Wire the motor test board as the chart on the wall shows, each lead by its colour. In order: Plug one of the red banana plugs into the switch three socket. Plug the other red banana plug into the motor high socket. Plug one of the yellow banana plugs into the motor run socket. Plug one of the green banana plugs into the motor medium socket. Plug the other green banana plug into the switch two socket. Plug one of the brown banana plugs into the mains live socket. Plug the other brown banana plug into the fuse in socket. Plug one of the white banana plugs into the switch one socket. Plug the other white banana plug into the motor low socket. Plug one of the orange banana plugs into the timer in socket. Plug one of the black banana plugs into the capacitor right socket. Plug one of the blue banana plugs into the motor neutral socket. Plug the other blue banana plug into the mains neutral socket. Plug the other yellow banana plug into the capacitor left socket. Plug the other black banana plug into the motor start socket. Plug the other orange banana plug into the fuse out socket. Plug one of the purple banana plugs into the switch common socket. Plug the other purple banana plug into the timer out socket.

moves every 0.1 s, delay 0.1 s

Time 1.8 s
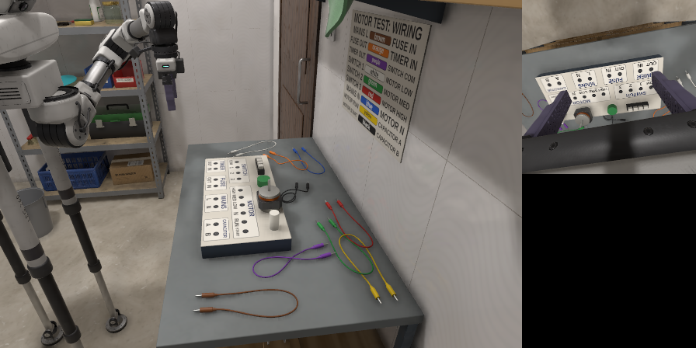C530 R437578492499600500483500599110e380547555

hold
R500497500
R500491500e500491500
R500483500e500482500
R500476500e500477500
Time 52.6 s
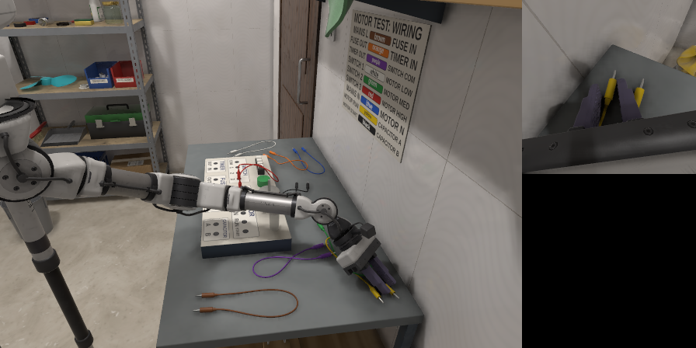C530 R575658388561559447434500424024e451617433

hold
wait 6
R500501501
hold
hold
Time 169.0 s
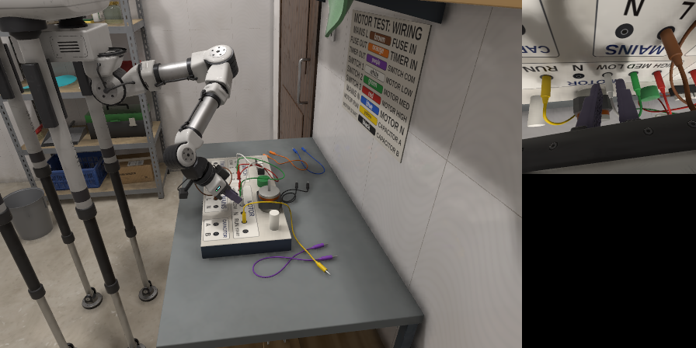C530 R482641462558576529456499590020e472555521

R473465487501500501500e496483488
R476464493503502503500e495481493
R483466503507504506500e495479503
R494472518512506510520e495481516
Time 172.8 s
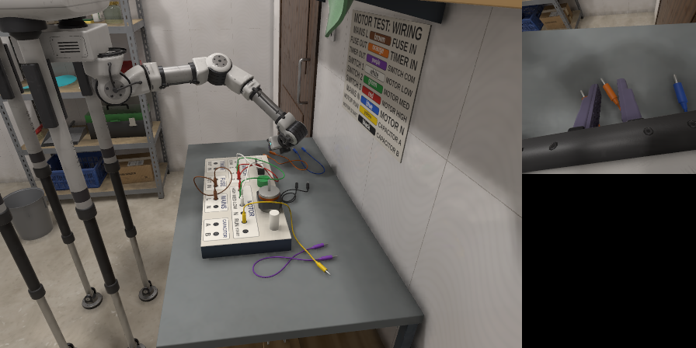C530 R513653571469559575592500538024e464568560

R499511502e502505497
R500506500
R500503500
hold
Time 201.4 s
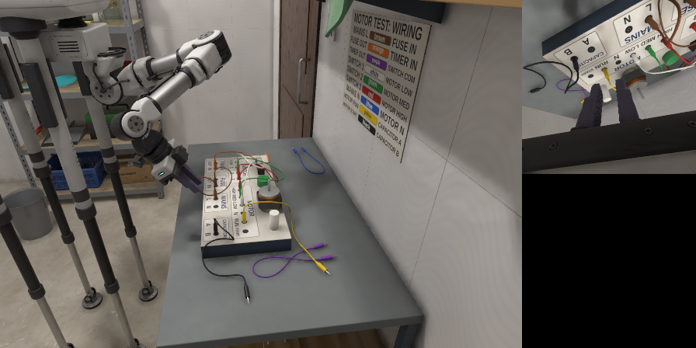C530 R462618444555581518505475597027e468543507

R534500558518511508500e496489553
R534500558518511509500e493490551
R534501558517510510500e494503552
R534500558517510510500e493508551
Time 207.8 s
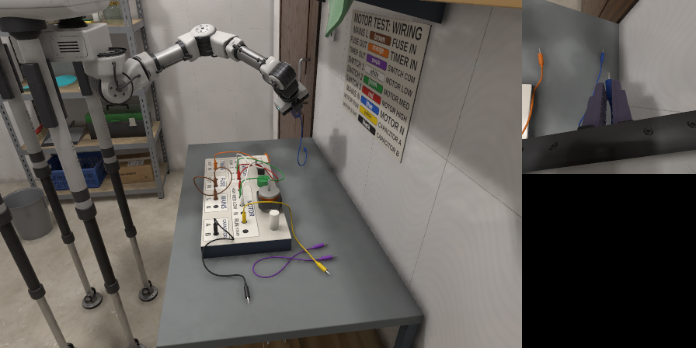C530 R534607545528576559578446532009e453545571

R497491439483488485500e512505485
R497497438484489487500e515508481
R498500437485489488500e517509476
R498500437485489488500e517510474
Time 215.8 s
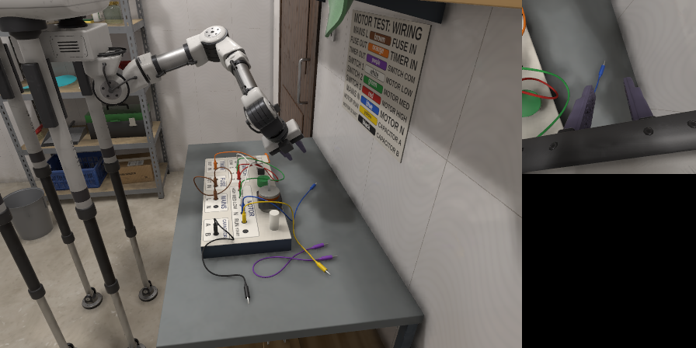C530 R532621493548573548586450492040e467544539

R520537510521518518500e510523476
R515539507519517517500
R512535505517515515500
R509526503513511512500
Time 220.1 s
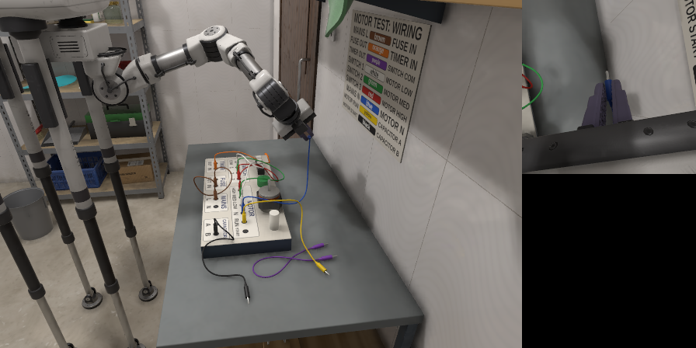C530 R537601487549570551575436515010e467542535

R476467465480479483500
R473471463479479484500e498489485
R470476463479479485500
R468480466479478485500
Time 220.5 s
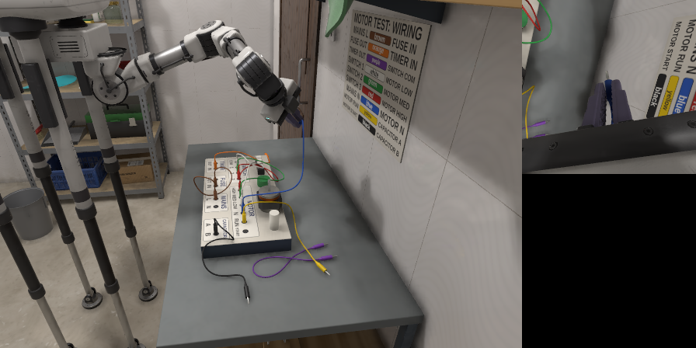C530 R527586472552573545547432555010e466537531

R464488472478478485500
R460496479478478486500e501502497
R455506487478478487500e502505503
R450513493478478487500e500501506
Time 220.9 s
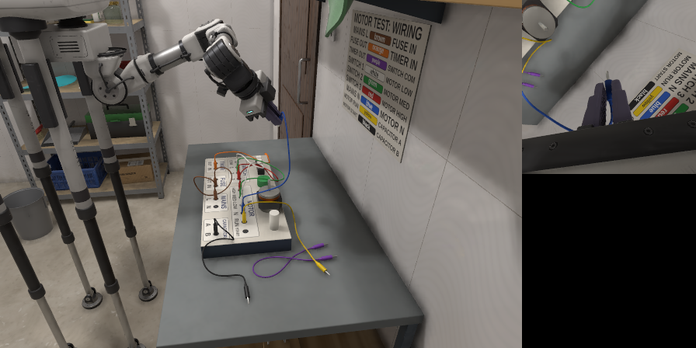C530 R511581460555574539511448585010e466537527

R448518496478478488500e497495506
R449520498478478489500e499499503
R453524499480480491500e500499500
R458530500483483493500e500498497
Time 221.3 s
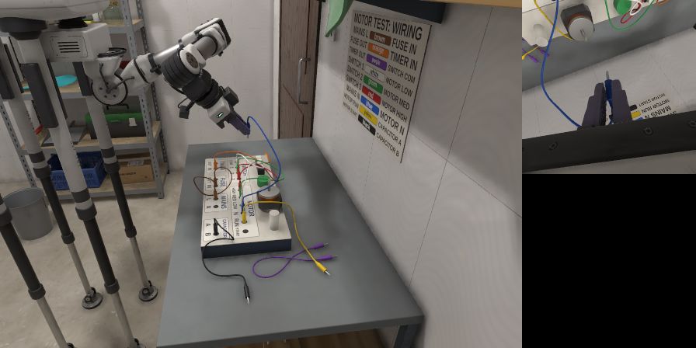C530 R490587458558575532475479595010e466537529

R466537501488488495500e503505493
R474542502493493497500e507515492
R481548503496497499500e508521491
R484551503e509525491
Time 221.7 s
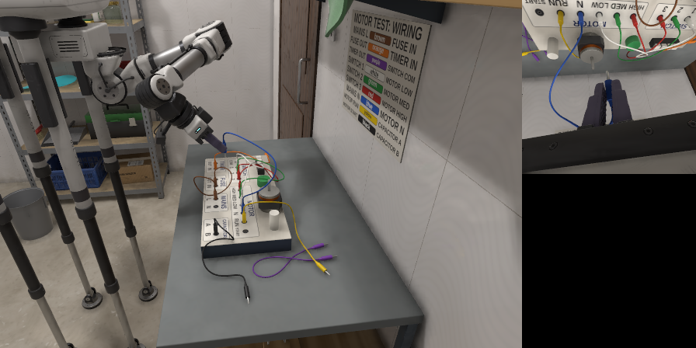C530 R475602459559576528457500590010e467539526

R485551503e506518486
R486550503e503509482
R489545503e503512484
R491538503e504518488
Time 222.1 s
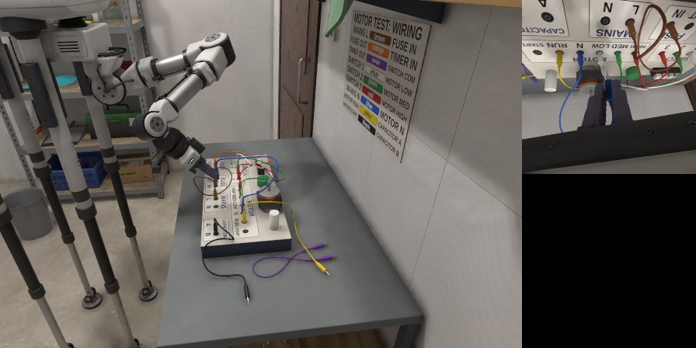C530 R468623460559576528456501590010e470546520

R494529502500500501500
R497521500
R499513500
R500507500
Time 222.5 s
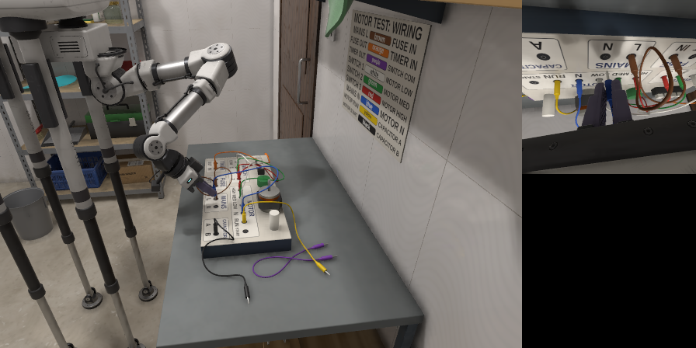C530 R465637461558576528456500590010e471553516

hold
hold
R500500500
hold
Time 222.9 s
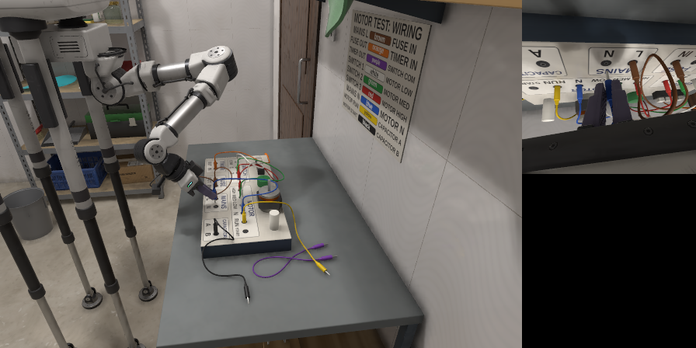C530 R465638461558576528456500590010e472555515

hold
R500503500
R501505501
R501507501
R501507501
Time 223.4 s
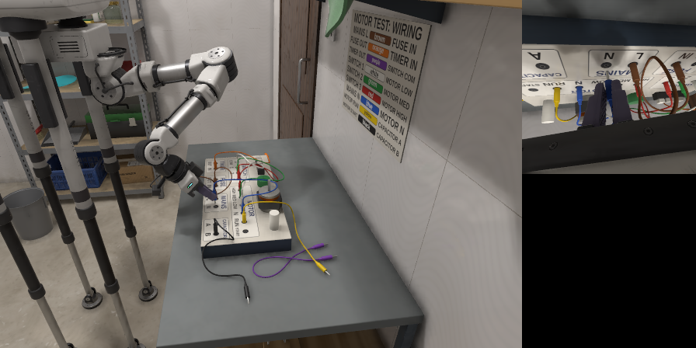C530 R465640461558576528456500590010e472556515

R500506500
R500506499
R500505500e499501495
R500505500
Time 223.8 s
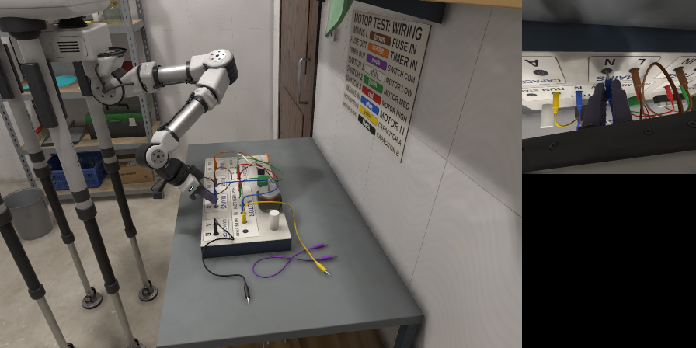C530 R466642461558576528456500590010e472558515

hold
hold
hold
R501506500
R501511500
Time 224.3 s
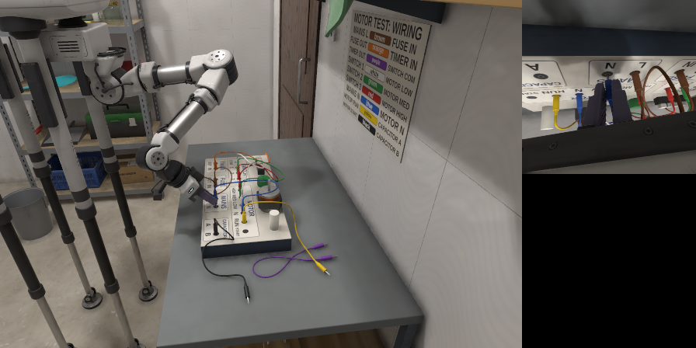C530 R466643461558576528456500590010e472557514

R501514500
R501514500
R501512500
hold
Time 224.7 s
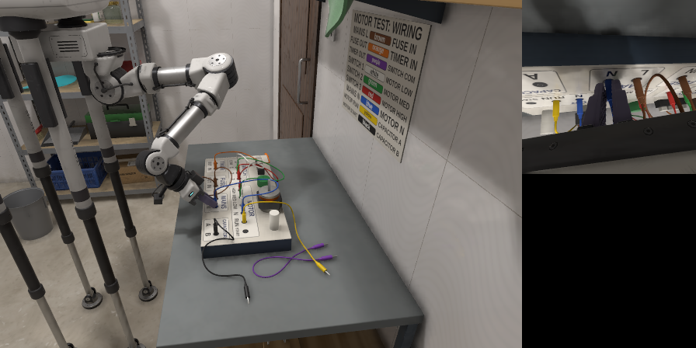C530 R466646461560575529456500590010e472560513

hold
hold
R501506500
R501502500
R501501500
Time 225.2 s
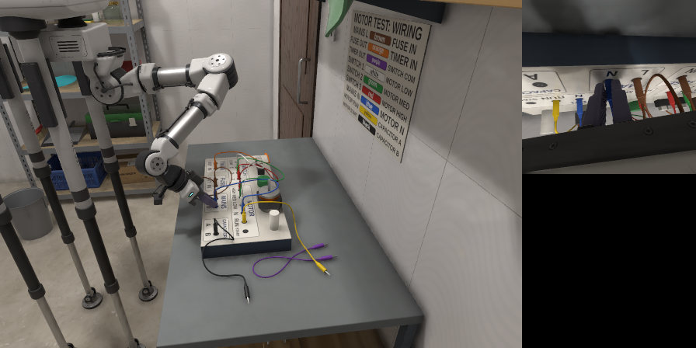C530 R466646461559575529456500590010e472560512

R501499500
hold
hold
hold
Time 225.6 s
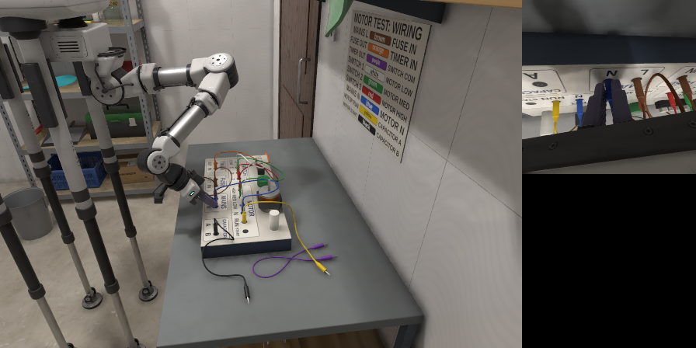C530 R466646461558576528456500590010e472560514

R500499500500500500510
hold
hold
hold
hold
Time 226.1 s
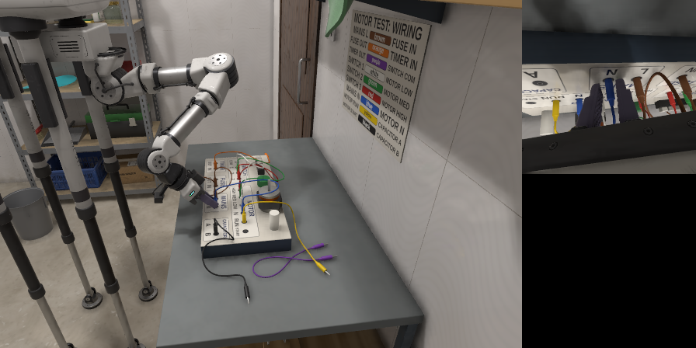C530 R466646461558576528456500590020e472560514

hold
R498498499e499496496
R495494498
R490487495
R484480492
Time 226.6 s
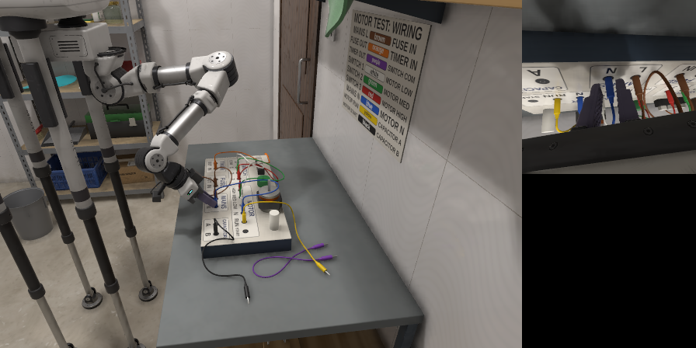C530 R464644461558576528456500590020e472558513

R478472489e494478482
R474466487e490466476
R475464486502503501500e490470480
R482468487504508503500e492479489
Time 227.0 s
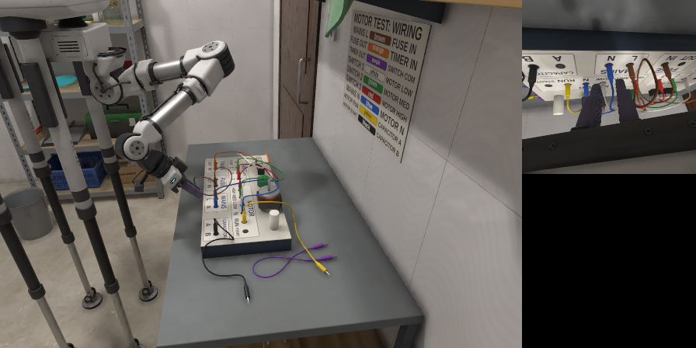C530 R455631456558576528457500590020e470550507

R492474489507514505520
R503480490509520506500
R511486491511525507500
R518491492513528507500e498487517
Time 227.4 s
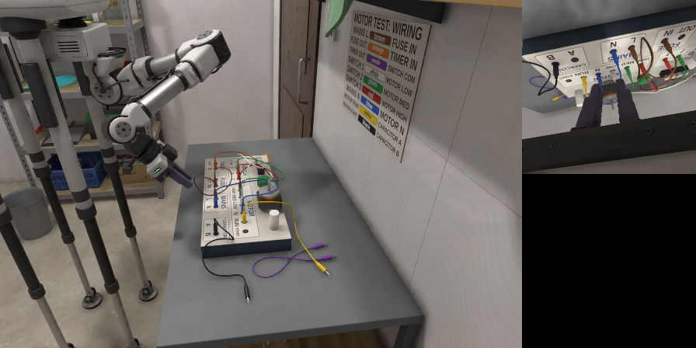C530 R453621451558578522480487597021e467542505

R523494491514530507500e498488518
R526496490514531506500e502500521
R528498489514531505500e506511523
R530499489514531505500e504510521
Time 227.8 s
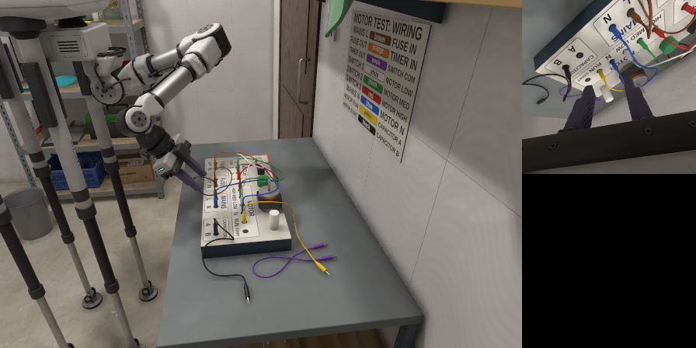C530 R462618447558580513525468591040e467539513

R531500488514532504500e505513521
R532500487513532502500e504511518
R532501487513532501500e501503515
R532500487514532501500e498495511
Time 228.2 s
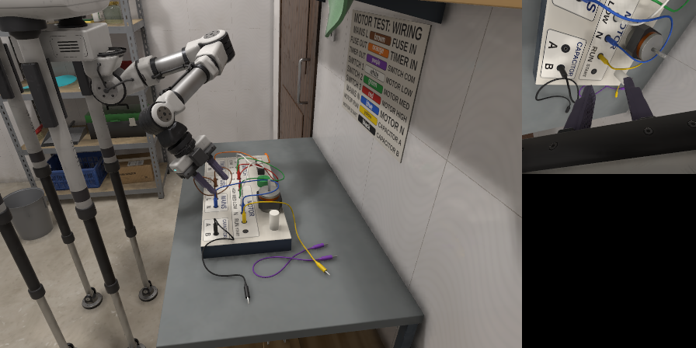C530 R476618441557582502563454562040e469544522

R531500487514532500500e501505511
R532499487513532499500e503512512
R532500486512532498500
R532500486513532497500
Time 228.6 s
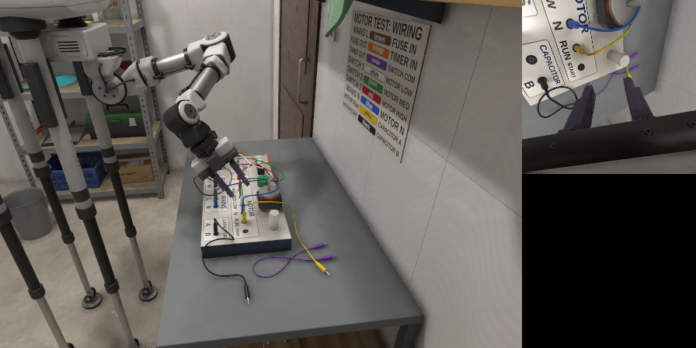C530 R489619436555583491583447517040e469546526

R531500486513532496500
R531500486512532496500e499497501
R531500486512532495500e499496500
R531500485512533493500e500499498
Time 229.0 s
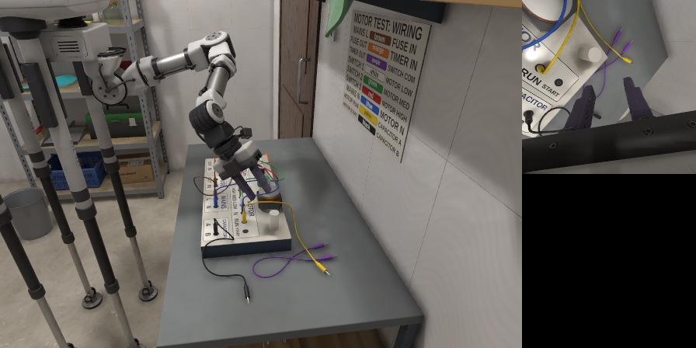C530 R503619430553583481576444468040e469546527

R531500484512532493500e501502495
R531500485511532492500e501503495
R530500485511532491500e501503494
R529501485511532490500e502506493
